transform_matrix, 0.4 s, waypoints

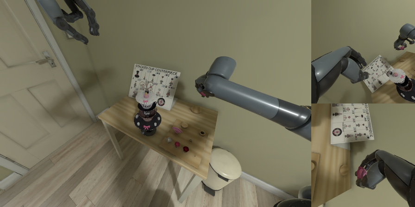R 591 -331 992, 12 -44 -89, 98 19 4, 39, tips 17 18 124, 26 72 125, 6 74 124, -14 42 56. L 494 136 1275, 39 -27 -88, -64 61 -47, 19, tips 17 -29 123, 25 -65 124, 6 -65 124, -13 -40 67. Base. Head -6 39. Camera 135 -9 1302, 78 -9 -62, -11 -99 0
right matrix: -0.149 0.981 0.123 0.591 0.878 0.188 -0.441 -0.331 -0.455 0.042 -0.889 0.992; gripper: 0.039; thumb: 0.017 0.018 0.124; index: 0.026 0.072 0.125; middle: 0.006 0.074 0.124; ring: -0.014 0.042 0.056
left matrix: -0.665 -0.637 0.390 0.494 -0.745 0.608 -0.274 0.136 -0.063 -0.473 -0.879 1.275; gripper: 0.019; thumb: 0.017 -0.029 0.123; index: 0.025 -0.065 0.124; middle: 0.006 -0.065 0.124; ring: -0.013 -0.040 0.067
base: 0.000 0.000 0.000
head: -0.112 0.673

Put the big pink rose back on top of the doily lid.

right matrix: -0.520 0.800 0.300 0.561 0.727 0.599 -0.336 -0.220 -0.448 0.044 -0.893 1.034; gripper: 0.025; thumb: 0.018 0.034 0.121; index: 0.025 0.066 0.123; middle: 0.006 0.066 0.122; ring: -0.013 0.043 0.056
left matrix: -0.886 -0.411 0.215 0.539 -0.457 0.851 -0.258 0.152 -0.077 -0.327 -0.942 1.139
